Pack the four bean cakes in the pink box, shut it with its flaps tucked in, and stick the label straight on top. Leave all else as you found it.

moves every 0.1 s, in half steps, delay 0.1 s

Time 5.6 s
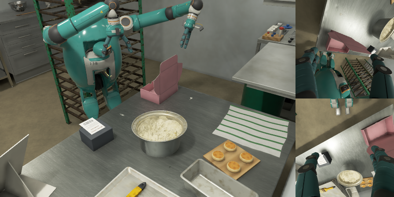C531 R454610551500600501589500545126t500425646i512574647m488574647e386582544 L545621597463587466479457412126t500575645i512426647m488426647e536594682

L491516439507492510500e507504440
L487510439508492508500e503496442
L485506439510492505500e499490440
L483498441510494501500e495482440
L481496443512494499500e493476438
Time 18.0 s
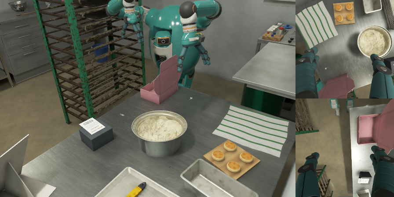C531 R472610608501600500574499433126t500425646i512574647m488574647e441582669 L543611501512597477410500457126t500575645i512426647m488426647e579568574

B472530458
B476526464
B481520472
B487513480
B493507489
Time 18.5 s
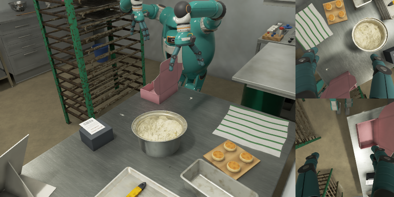C531 R482610619501600500563500422126t500425646i512574647m488574647e460582684 L536611502508597475404500471126t500575645i512426647m488426647e582568569

B498503496
B500504496
B500509491
B499515486
B498521481
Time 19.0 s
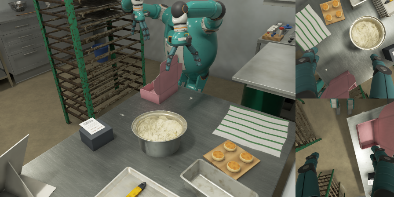C531 R482611620501600500560499420126t500425646i512574647m488574647e463582686 L532611502507597475403500474126t500575645i512426647m488426647e582568567

B498525477
B498529474
B498531471
B498533469
B499535468
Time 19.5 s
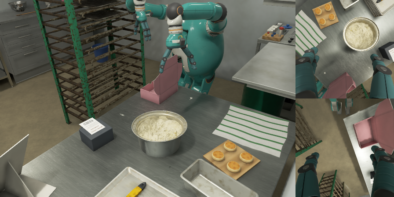C531 R486610617501600500553499415126t500425646i512574647m488574647e472582684 L525611495505597474401500483126t500575645i512426647m488426647e580568555

B499536466
B498535466
B498535467
B498533469
B499531471
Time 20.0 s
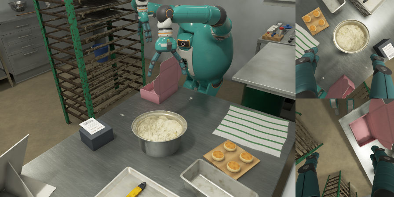C531 R489611612501600500542499409126t500425646i512574647m488574647e484582681 L512611486502597474400500496126t500575645i512426647m488426647e574568539

B499528474
B499524478
B499520481
B499515486
B499509491
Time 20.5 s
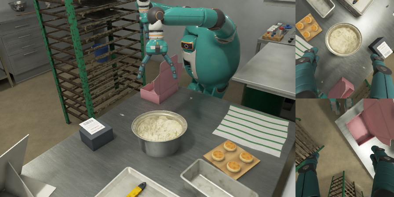C531 R491610608501600500533500406126t500425646i512574647m488574647e493582677 L502611480499597474400500505126t500575645i512426647m488426647e569568527

B499504496
hold
hold
hold
hold
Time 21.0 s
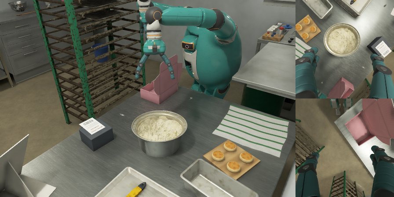C531 R491610608501600500531499405126t500425646i512574647m488574647e495582676 L500611480498597474400500507126t500575645i512426647m488426647e568568526

R493514514492500502500t500501500i500499500m500499500e488504535 L513510487t500498500i500502500m500502500
R486530531484502503500t500510500i500490500m500490500e478508575 L527522473t500490500i500510500m500510500
R479544555474502505500t500512500i500488500m500488500e476514617 L544536460500500498500t500488500i500512500m500512500
R476552573468502506500t500511500i500489500m500489500e481532643 L557546449t500489500i500511500m500511500
R474552585470502506500t500508499i500490499m500490499e490548650 L567554443t500492500i500511500m500511500
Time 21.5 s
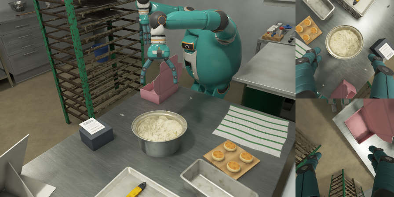C531 R488616614498599488530489405114t500433646i512565647m488565647e491583692 L506616474499597474400501507114t500567646i512435647m488435647e573570522

R471550593474502507500t500506500i500489500m500489500 L571562442t500494500i500511500m500511500
R473538597482500509500t500506500i500489500m500489500 L569564443500500498500t500495500i500511500m500511500
R473526599491498510500t500506500i500488500m500488500 L569562447t500494500i500511500m500511500
R475524601504496508500t500507500i500489500m500489500 L571564452t500493500i500511500m500511500
R477522601516496507500t500508500i500489500m500489500 L573568452t500492500i500510500m500510500
